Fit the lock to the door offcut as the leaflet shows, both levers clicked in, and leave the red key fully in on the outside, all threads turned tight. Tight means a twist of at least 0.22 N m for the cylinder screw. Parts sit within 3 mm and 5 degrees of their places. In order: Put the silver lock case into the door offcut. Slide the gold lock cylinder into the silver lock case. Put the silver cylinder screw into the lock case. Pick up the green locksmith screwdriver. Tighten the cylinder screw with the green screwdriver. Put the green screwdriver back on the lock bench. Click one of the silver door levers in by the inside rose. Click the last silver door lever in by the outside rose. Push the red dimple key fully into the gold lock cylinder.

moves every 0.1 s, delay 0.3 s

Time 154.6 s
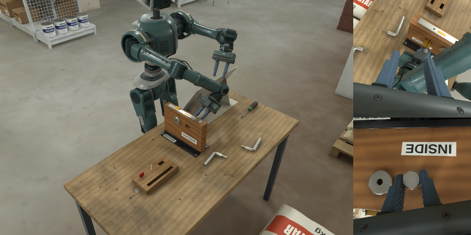C537 R534743578436562456570525433024e507671585 L559682587475582448410500544039e579667684

R496500496
R497500496
R497500496
R497499496
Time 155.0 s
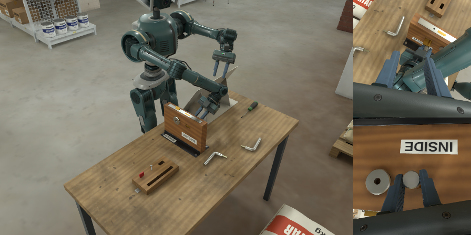C537 R532743576436562455571525434024e506670584 L559682587475582448410500544039e579667684

R496499496
R497500496
R498500498
R499500499
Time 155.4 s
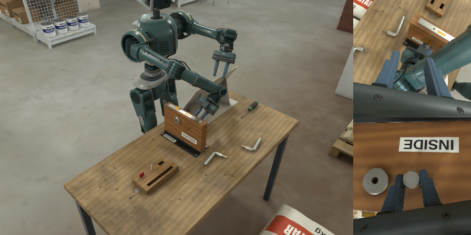C537 R531743575436563455571525434024e504669582 L560682587475582448410500544039e579667684

hold
hold
R499500499
hold
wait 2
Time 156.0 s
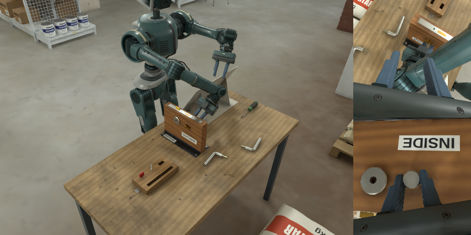C537 R530743574436562455571525434024e504669581 L559682587475582448410500544039e579667684

R500500500500500500519
hold
hold
hold
hold
